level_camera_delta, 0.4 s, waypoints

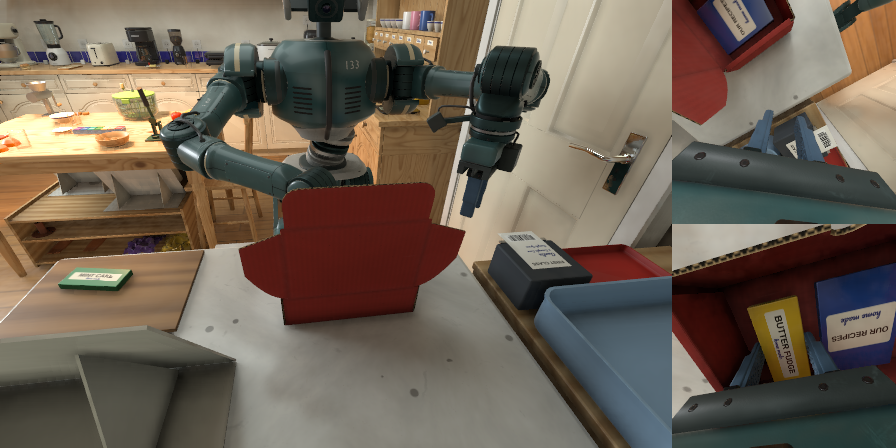R -34 430 438, 0 100 0, 99 0 13, 55. L 236 267 478, 0 100 2, 60 -2 80, 30. Base. Camera 448, 0 54 84, 100 -1 0

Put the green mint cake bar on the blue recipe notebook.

R499496500500500500515 L500500500500500500500 B500500500
